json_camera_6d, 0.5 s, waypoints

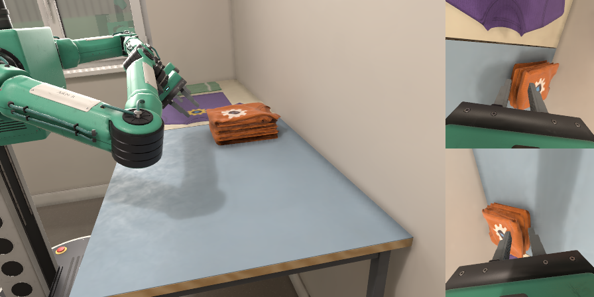R -104 -130 1012, 67 55 49, -67 74 9, 34. L -150 -206 1204, 71 63 32, 70 -69 -18, 34. Base. Camera 428, -9 -91 -40
{"right": {"position": [-0.104, -0.130, 1.012], "rotation": [0.311, 0.386, -0.869, -0.670, 0.737, 0.088], "gripper": 0.034}, "left": {"position": [-0.150, -0.206, 1.204], "rotation": [-0.107, -0.355, 0.929, 0.698, -0.692, -0.184], "gripper": 0.034}, "base": [0.000, 0.000, 0.000]}

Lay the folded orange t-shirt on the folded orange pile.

{"right": {"position": [-0.100, -0.114, 0.926], "rotation": [0.383, 0.380, -0.842, -0.699, 0.715, 0.005], "gripper": 0.034}, "left": {"position": [-0.186, -0.247, 1.257], "rotation": [-0.035, -0.359, 0.933, 0.756, -0.620, -0.210], "gripper": 0.034}, "base": [0.000, 0.000, 0.000]}
